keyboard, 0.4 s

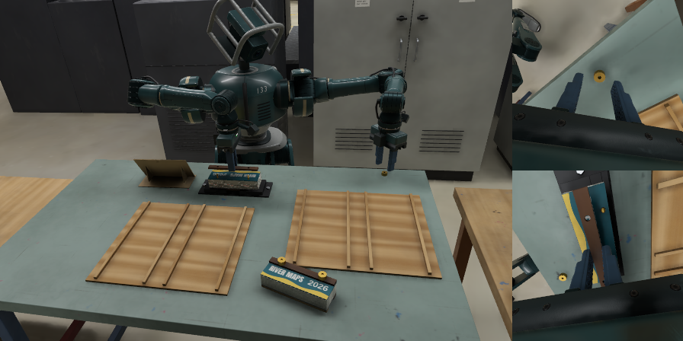R -117 608 1065, 0 100 0, -20 0 -98, 15. L 367 655 1098, -1 100 -1, 47 0 -88, 42. Base. Camera 696, -4 51 86, 100 7 0

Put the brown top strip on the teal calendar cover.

R> f1 s7 l1 x6
